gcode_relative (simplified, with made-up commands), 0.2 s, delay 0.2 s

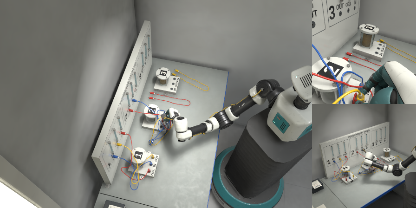R 501 -458 139, 33 -35 -88, -67 -74 5, 2, tips 15 35 124, 16 60 126, 7 45 62, -10 43 55, -22 42 51. Base. Camera 1001 314 1762, -26 -46 -85, -86 51 -1

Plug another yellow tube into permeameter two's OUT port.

G91 G1 X5.4 Y-1.4 Z-23.3 A0.1 B-1.7 C-3.3 S0.0
